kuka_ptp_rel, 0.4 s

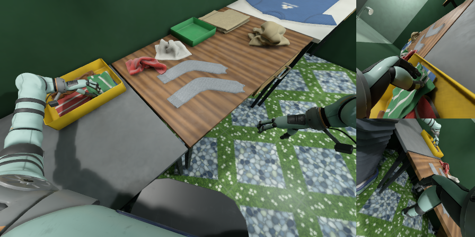R joints 42 79 -38 116 123 -67 -28, 426 -240 842, 0 -1 -100, 15 99 -1, 61, tips 13 3 105, 18 77 106, 4 77 105. L joints 17 55 25 66 129 -97 -44, 478 533 823, 24 -24 -94, -68 65 -34, 15, tips 13 -25 105, 18 -52 106, 3 -54 105. Torso joints 186. Base. Head 14 49. Camera 168 20 1287, 48 16 -86, 24 -97 -5

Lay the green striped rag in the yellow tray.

R: GRIP(61.4)
L: PTP_REL {A1 -0.45, A2 0.34, A3 0.33, A4 0.23, A5 0.50, A6 -0.29, A7 0.22}
L: GRIP(26.5)
L: SET_thumb({thumb_x -0.3, thumb_y -1.4, thumb_z -0.2})
L: SET_index({index_x 0.3, index_y -0.5, index_z 0.5})
L: SET_middle({middle_x -0.1, middle_y 1.0, middle_z 0.1})
